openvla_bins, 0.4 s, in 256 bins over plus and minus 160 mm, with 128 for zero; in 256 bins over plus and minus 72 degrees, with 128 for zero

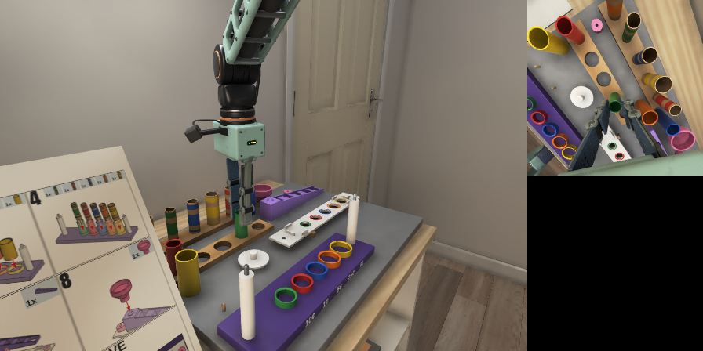R -46 74 600, 1 95 32, -56 -27 79, 25. Base. Camera 345, -1 -95 -32

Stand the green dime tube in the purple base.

129 115 120 128 125 127 42 128 128 128
